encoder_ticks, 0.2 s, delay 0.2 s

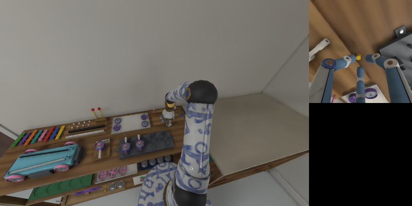R joints 24 31 17 106 -12 44 -121, 501 -82 825, 0 1 -100, -50 87 1, 27, tips 0 -21 147, 19 11 146, -18 10 147. Torso joints 454. Base. Camera 22 132 1486, 73 -17 -66, -22 -98 0
2319,2403,2236,3258,1917,2553,672,27,0,-21,147,19,11,146,-18,10,147,454,0,0,2048

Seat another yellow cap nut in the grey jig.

2319,2411,2234,3264,1914,2540,672,27,0,-21,147,19,11,146,-18,10,147,454,0,0,2048
